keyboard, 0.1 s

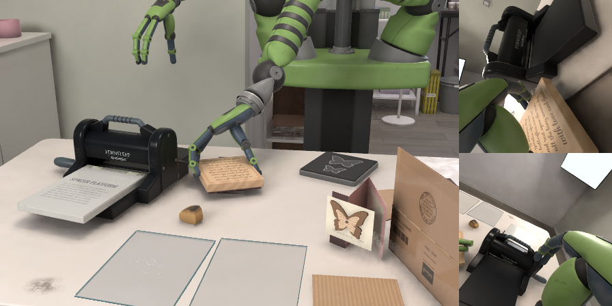R -180 242 1388, -8 98 -15, -45 -17 -87, 118, tips 16 -27 141, 23 110 144, 6 110 144. L -5 455 1158, 6 82 -58, 98 7 20, 118, tips 15 25 142, 23 -113 143, 7 -113 143. Camera 1225, 0 33 94, 100 1 0

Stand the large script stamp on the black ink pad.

L> thumb 0 6 -2 index 0 -11 -3 middle 0 -7 -1
